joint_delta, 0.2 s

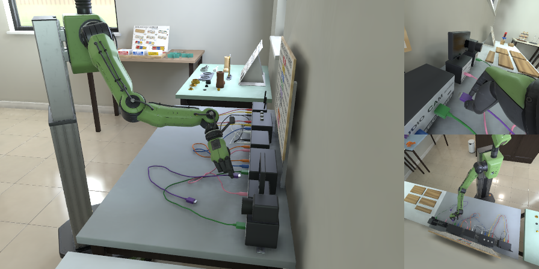R joints 9 46 67 -76 118, 423 -658 60, 32 -24 -92, -48 -88 6, 6, tips 17 33 124, 15 61 125, 6 45 63, -10 43 56. Torso joints 763. Base. Camera -80 -1533 663, 37 84 -41, 91 -41 0

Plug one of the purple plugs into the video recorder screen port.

R508495475535497494t503531486i506470485m500500500r500499500 B500500500
